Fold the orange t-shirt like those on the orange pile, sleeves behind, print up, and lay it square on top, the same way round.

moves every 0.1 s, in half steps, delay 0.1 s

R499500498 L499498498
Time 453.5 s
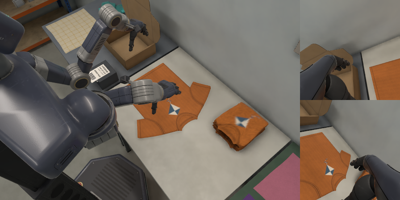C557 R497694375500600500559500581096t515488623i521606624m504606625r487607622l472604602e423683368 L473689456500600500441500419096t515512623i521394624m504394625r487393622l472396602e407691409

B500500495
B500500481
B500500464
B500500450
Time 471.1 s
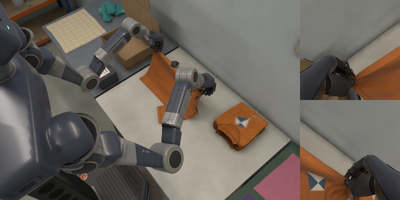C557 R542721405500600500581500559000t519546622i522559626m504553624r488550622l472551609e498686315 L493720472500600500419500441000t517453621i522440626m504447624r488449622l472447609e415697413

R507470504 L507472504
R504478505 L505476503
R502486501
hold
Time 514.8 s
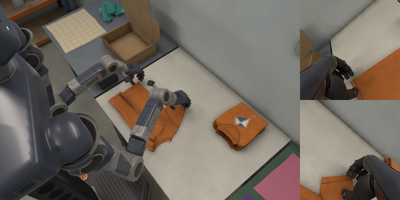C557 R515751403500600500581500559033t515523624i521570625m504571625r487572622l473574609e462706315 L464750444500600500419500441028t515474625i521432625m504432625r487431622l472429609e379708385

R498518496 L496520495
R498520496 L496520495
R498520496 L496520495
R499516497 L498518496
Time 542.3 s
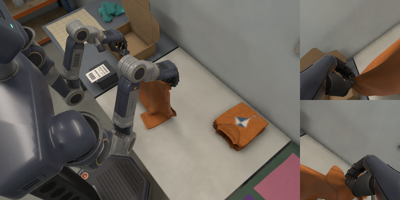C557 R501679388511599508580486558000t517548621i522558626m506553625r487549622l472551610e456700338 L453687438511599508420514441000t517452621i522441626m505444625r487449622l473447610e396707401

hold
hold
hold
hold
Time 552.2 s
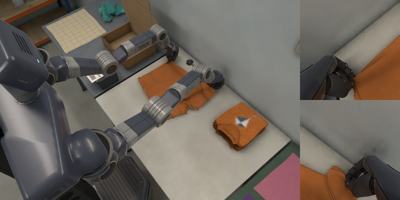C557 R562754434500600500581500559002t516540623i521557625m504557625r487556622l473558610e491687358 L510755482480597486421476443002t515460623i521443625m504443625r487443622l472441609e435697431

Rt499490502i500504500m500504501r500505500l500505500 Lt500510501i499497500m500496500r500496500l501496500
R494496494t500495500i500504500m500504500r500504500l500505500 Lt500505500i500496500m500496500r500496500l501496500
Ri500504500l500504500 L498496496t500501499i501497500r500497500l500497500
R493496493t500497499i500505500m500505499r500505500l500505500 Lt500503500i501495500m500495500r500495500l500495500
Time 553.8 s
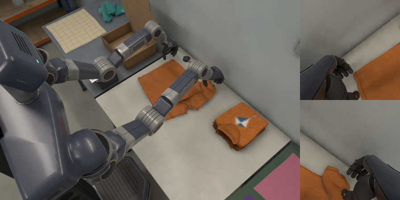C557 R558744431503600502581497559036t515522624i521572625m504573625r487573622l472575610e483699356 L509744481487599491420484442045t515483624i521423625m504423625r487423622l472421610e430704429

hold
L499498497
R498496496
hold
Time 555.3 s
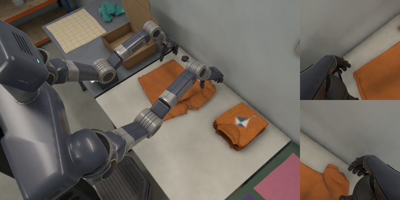C557 R555740428502600502582497557066t514506624i521587625m504587625r487588622l472589609e480705354 L508742479489599493420487442096t515509624i521398625m504397626r487400622l472399604e428708427

R473484475499504502500 L486490486502500497500l500498499
R472484474499504502500 L484492485502500497500m500499500l501500500
R471488471499506502500 L484492485503500495500l500499500
R468490472497506501500 L482492483503500495500
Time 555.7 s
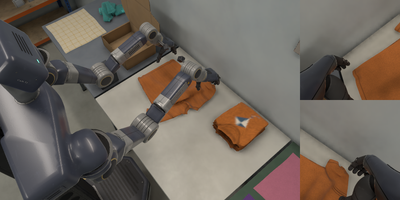C557 R549737423501600501584498554067t514506624i521587625m504587625r487588622l472590609e475710351 L505740476492600494419491442096t515512623i521394624m504394626r487393621l472396603e424712425

R468492472497506501500 L483494482502500497500
R468494472499506502500 L483496482502500497500
R468500472499506502500 L482500483503500495500
R469502470499506502500 L484502485
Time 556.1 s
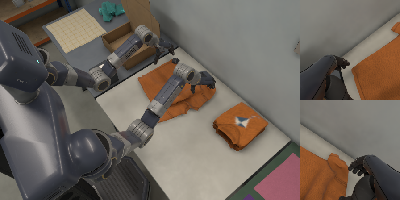C557 R542736417501600500587499550067t515506624i521587625m504587625r487588622l472590609e470715348 L501739473496600497419495442096t515512623i521394624m504394626r487393621l472396603e420717421

R468506472499506502500 L486506486501500498500
R470510473499506502500 L486508486502500497500
R473512475500506500500 L486512486
R474514478500506500500 L487514487503500499500
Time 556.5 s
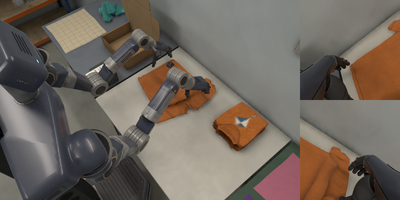C557 R535738411500600500589500546067t515506624i521587625m504587625r487588622l472590609e465720343 L498741470498600498419498441096t515512623i521394624m504394626r487393621l472396603e416720418

R475516479500504500500 L488514490503500499500
R477516480500504500500 L488512490501500498500
R480516482500504500500 L489512491501500498500
R482514483499504502500 L491512492501500498500
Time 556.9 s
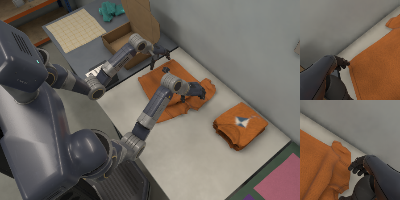C557 R530741407500600500591499543067t515506624i521587625m504587625r487588622l472590609e462724339 L496744468499600500419499441096t515512623i521394624m504394626r487393621l472396603e413723415

R486510488 L494510494501500498500
R494504494500502500500
hold
hold
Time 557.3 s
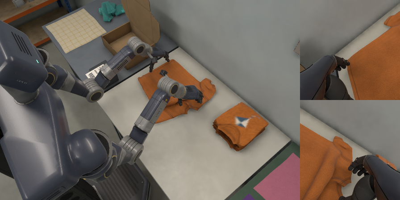C557 R528743405500600500591500541067t515506624i521587625m504587625r487588622l472590609e460725337 L495746468500600500419500441096t515512623i521394624m504394626r487393621l472396603e412724414

hold
hold
hold
R500500500
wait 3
R498506499t500499500i500502500m500501500r500501500 L498504496
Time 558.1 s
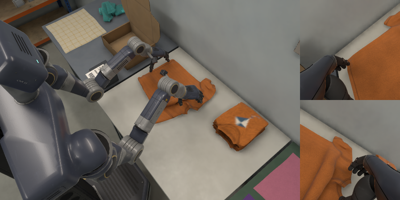C557 R528744405500600500591500541067t515506624i521587625m504587625r487588622l472590609e461724337 L495746468500600500419500441096t515512623i521394624m504394626r487393621l472396603e412724415

R500516500 L498512496
R501522498m500501500 L498518499
R501524498 L498520499
R500528500500502500500 L498520499501500498500
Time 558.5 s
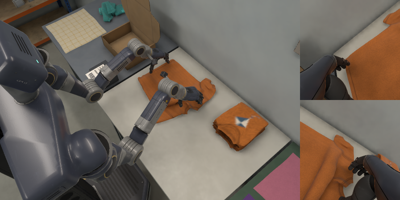C557 R529748406500600500591500541069t514505624i521589625m504588625r487589622l472590609e460725336 L495750467500600500419500441096t515512623i521394624m504394626r487393621l472396603e411725414

R500530500 L498522499
R501530498 L498522499
R501526498501502498500 L499522497
R500522500e493504500 L499518497
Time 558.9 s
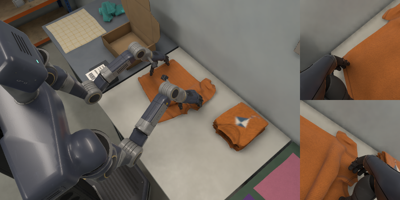C557 R529755406500600500592500540069t514505624i521589625m504588625r487589622l472590609e459726335 L495755468501600501419501441096t515512623i521394624m504394626r487393621l472396603e410726412

R498516499e493502503 L499512497
R498508499 L498506499
R499506497t501498500i500502500m500503500r500503500l500502499
R503506492500496500500t501497500m500504500 L498502499500500500500
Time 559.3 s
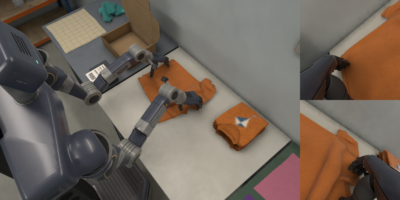C557 R529756406501600500592499539069t514505624i521589625m504588625r487589622l472591609e458726335 L495757467501600501419501441096t515512623i521394624m504393625r487393621l472396603e409726412

R508506488500494500500t501496500i499503500m500505500r500503500
R509506487499494502500t500495500i499504500m500506500r500503500l501501500
R508506484499492502500t499496500i500503500l501501500 Lt499500500
R508506484500492500500t499495501i500504500m500506501r501503500l500503499 Lm500501500
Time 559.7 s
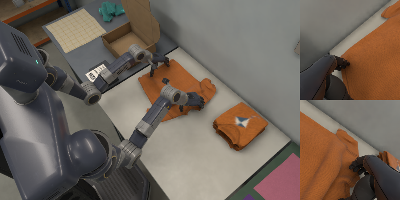C557 R531757404501600500590499544080t516499624i521594625m504594625r487593622l473593608e459727334 L495757467501600501419502441096t515512623i522394624m504393625r487393621l472396603e409726412

R510504485500492500500t499495500i500504500m500506501r501504500l500504498
R510506485499492502500t499496500i500505500m500507501r500504500l500505498
R508506484500494500500t499495499i500504500m500507500r500505500l500506497 Lt500499500
R508506484500494500500l499505498
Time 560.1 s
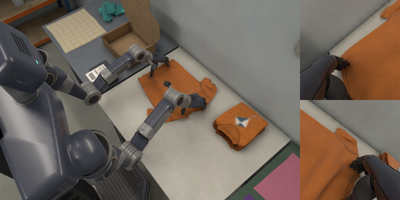C557 R533757402501600501587498549093t515492624i521599625m504602625r488598622l473597606e459727332 L495757467501600501419502441096t515512623i522394624m504393625r487393621l472396603e409726412

R508506484499492502500t499496499i500503500m500505500r500504500l499505498
R509506487499492502500i500502500 Lt500499500
R510506485500492500500t499497499i500503500m500505500r500504500l500504498 Lt500498500
R508506484500492500500i500503500m499503500 Lt500497500
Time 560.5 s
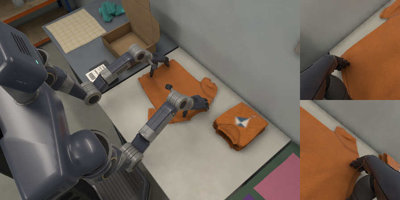C557 R535757399502600501584498554096t515489623i521603625m505606625r488603622l472601604e460728331 L495757467501600501419502441096t515511623i522394624m504393625r487393621l472396603e409726412

R508504484499494502500t500496498i500504498m499504499r500504500l500504498 Lt500497501
R510504485499494502500i500503499
R509504487499492502500i500502500
R505504489t500500499m499501500
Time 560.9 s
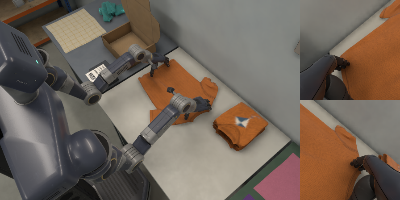C557 R537757397501600501581498559096t515486622i521607624m504609624r487607622l472604602e461728330 L495757467501600501419501441096t515509623i522394624m504393625r487393621l472396603e409726412

Rt500502500 Lt500499500
Rt500505501m499499501
Rt500506502m499498501 Lm500502501
Rt500506502 Lt501499500
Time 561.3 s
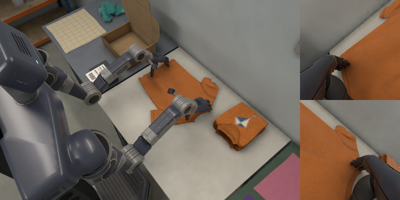C557 R538757396501600501581498559096t515490622i521606624m504610625r487607622l472604602e461728329 L495757467501600501419501441096t515509623i522394624m504393625r487393621l472396603e409726412

Rt500504502m499497501
R499504497t500502501
Rt500501500m499496501
hold
Rm499496501 Lt499499500
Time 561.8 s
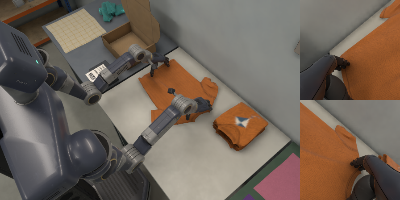C557 R538757396501600501581498559096t515491623i521606624m504608625r487607622l472604602e461728330 L495757467501600501419502441096t516508623i521394624m504394626r487393621l472396603e409726412

Rm499496501
Lm500501500
Rm499496501
hold
Rm499495500
hold
hold
Rm500498501
hold
hold
Rm501498501
Rm501499501
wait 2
Lt499499500
R497506498499500502500
Rm500500501
Rm500500501
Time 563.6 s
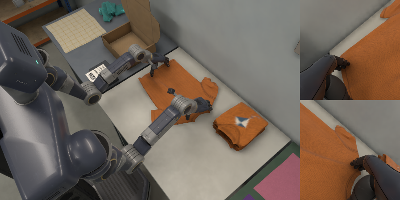C557 R538757396502600501581498559096t516491623i521606624m504606626r487607622l472604602e461728329 L495757467501600501419502441096t516508623i521394624m504394625r487393621l472396603e409726412

Rm500501500
Rm500500499
Lt499499501
R499504497
hold
Lt499500500
Rm500500501
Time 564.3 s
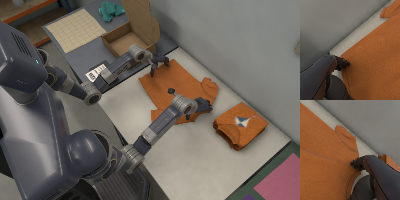C557 R538757396502600501581498559096t516491623i521606624m504606625r487607622l472604602e461728329 L495757467501600501419501441096t515508623i521394624m504394625r487393621l472396603e409726412

hold
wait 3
R486506488 L488502490
R473506480 L473502480
R463504473 L464502474
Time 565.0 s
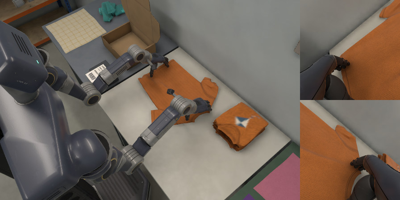C557 R535757394502600501581498559096t516492623i521606624m504608625r487607622l472604602e459729327 L492757466501600501419501441096t515508623i521394624m504393625r487393621l472396603e407727410

R460504469m499498500 L461502472
R459506468 L459504471
R457506467 L458504470t500500499
R454504465 L454504468
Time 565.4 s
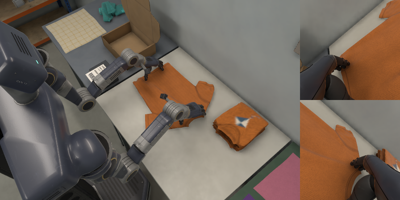C557 R527757388502600501581498559096t516492623i521606624m504607625r487607622l472604602e453732319 L484757459501600501419502441096t515507623i522394624m504394625r487393621l472396603e400731404

R450504463m500498501 L451504465t500501500
R448506463 L448504463t500500501
R447506460m500497501 L446504462m499502500
R445504459 L444504461t501500500
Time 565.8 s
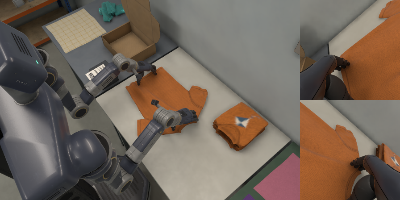C557 R516757380502600501581498559096t516492623i521606624m504608625r487607622l472604602e447734308 L473757452501600501419502441096t516507624i521394624m504394625r487393621l472396603e391733396

R444506458 L444504461t500500499
R444506458m500497500 L444504461
R442504457 L443504460t500501500
R442504457m500497500 L441504459m500502501
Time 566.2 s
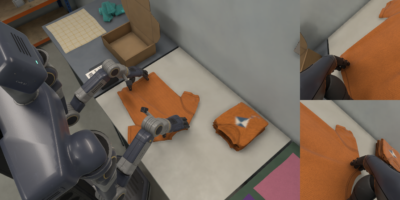C557 R505757372502600501581498559096t516492623i521606624m504606625r487607622l472604602e441733295 L462757443501600501419502441096t516507623i521394624m504394625r487393621l472396603e381733386

R444504458 L443504460t500500501
R444504458497500505500 L444502461498500503500
R444502461496500507500 L444500461496500507500t499500500
R447500460494500508500 L446500462496500507500
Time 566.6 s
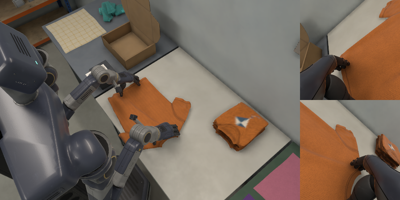C557 R493757363500600500581500559096t516492623i521606624m504607625r487607622l472604602e436729282 L450757435500600500419500441096t516507624i521394624m504393625r487393621l472396603e371731376

R447500460494500508500t500497500 L448500463496500507500t499502500m500502501
R448500463493500507500t500496500m499497501e495480453 L449500464494500508500t500504500
R449500464493500507500 L451500465493500507500
R453502466 L452502468
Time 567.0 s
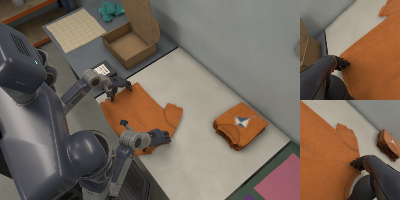C557 R482756355496600497581505559096t515488623i521606624m504606625r487607622l472604602e434725271 L439756427496600497419495442096t515511623i521394624m504392625r487393621l472396603e362727368

R455502466m500498501 L453502469t500501500m500504501
R456504469 L458504470
R461504472 L461504472
R464504474m500497501 L464504474
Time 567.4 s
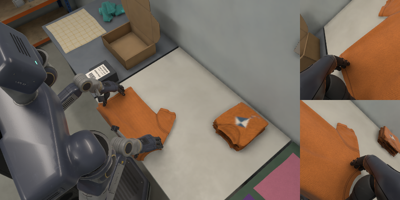C557 R473756349496600496581506559096t516488623i521606624m504607625r487607622l472604602e432718261 L430756421496600497419495442096t515512623i521394624m504393625r487393621l472396603e354719359

R468504476 L468504479m500504500e477470466
R478504486 L480504487
R492504494m500496501
hold
